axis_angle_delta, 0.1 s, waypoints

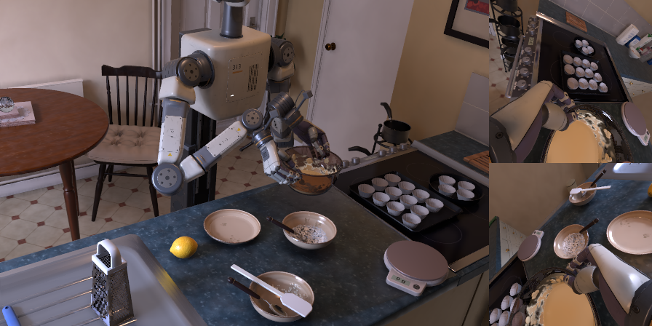R 470 -74 139, 62 62 -49, 49 -79 -37, 0, tips 15 39 123, 20 53 126, 5 54 125, -13 53 122, -28 50 110. L 430 110 139, 82 -30 -50, -12 -92 36, 0, tips 15 -39 124, 21 -54 126, 4 -54 125, -13 -51 122, -28 -50 110. Base. Camera 1329 -1230 950, -60 64 -48, 69 72 8

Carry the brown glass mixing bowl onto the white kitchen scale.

right position: 1.7 0.0 2.1; rotation: 0.74 0.11 0.66 0.8; thumb: 0.5 3.5 -2.0; index: -0.1 -2.2 -1.1; middle: 0.0 -1.0 -0.5; ring: 0.1 -0.6 -0.2; little: 0.0 0.0 0.0
left position: 1.7 -0.1 2.1; rotation: -0.78 -0.33 -0.53 0.9; gripper: 0.0; thumb: 0.5 -3.6 -2.0; index: -0.2 2.2 -1.1; middle: 0.0 1.1 -0.6; ring: 0.2 0.8 -0.3; little: 0.0 -0.1 0.0
base: 0.0 0.0 0.0
